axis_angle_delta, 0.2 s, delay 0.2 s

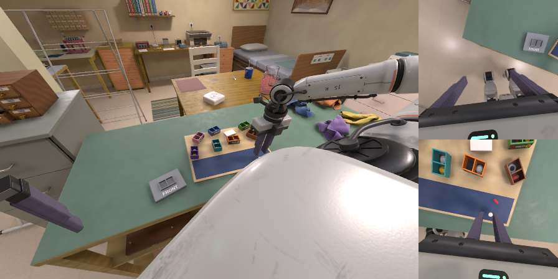R 227 -500 61, 1 0 -100, -49 -87 -1, 28. L 350 106 225, 0 0 -100, 0 -100 0, 128. Base. Head -48 43. Camera 124 -62 497, 48 -54 -68, -75 -66 0

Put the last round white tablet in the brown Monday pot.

right position: -0.9 -0.4 0.0; rotation: -0.19 0.96 0.19 0.3
left position: 0.0 0.0 0.0
base: 0.0 0.0 0.0
head: 0.1 0.0
